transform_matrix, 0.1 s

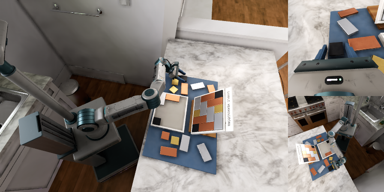R 797 72 34, 65 -53 -55, -64 -77 0, 60. Base. Camera 242 -425 988, 19 45 -87, 89 -46 -4
matrix: 0.420 -0.637 0.646 0.797 -0.349 -0.771 -0.533 0.072 0.838 -0.001 -0.546 0.034; gripper: 0.060
base: 0.000 0.000 0.000

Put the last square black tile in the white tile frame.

matrix: 0.419 -0.641 0.644 0.797 -0.351 -0.768 -0.536 0.072 0.838 -0.001 -0.546 0.034
